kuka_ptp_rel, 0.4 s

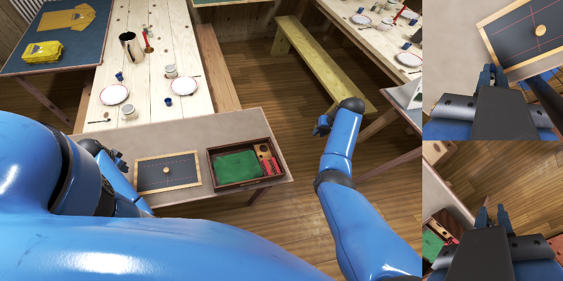R joints 11 40 60 3 -90 -16, 688 -327 162, 17 1 -98, 8 -100 0, 22. L joints 59 -7 125 7 -113 -64, 263 465 153, 14 1 -99, -15 -99 -3, 13. Torso joints 723. Base. Camera 95 20 867, 49 15 -86, 29 -96 0

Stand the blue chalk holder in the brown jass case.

L: PTP_REL {A1 -17.88, A2 1.75, A3 -2.20, A4 -0.58, A5 0.15, A6 10.38}
L: GRIP(10.8)
